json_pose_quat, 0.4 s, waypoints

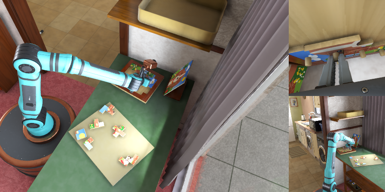R 768 311 45, 28 71 -65, -93 37 0, 9. Camera 783 -594 1239, 0 54 -84, 99 13 8
{"arm": {"position": [0.768, 0.311, 0.045], "rotation": [0.345, -0.511, 0.751, 0.235], "gripper": 0.009}}

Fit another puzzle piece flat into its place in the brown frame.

{"arm": {"position": [0.769, 0.313, 0.043], "gripper": 0.000}}
